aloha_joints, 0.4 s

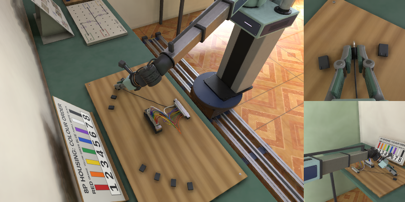R joints -18 79 183 180 -52 -71 -91, 915 107 28, 43 -64 -64, -83 -56 0, 11. Torso joints 658. Camera 1098 769 747, -30 -54 -78, -88 47 1
[-0.318, 1.373, 0.183, 0.180, -0.900, -1.235, -1.595, 0.11, 0.658]

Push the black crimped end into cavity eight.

[-0.317, 1.372, 0.183, 0.181, -0.901, -1.232, -1.593, 0.00, 0.658]
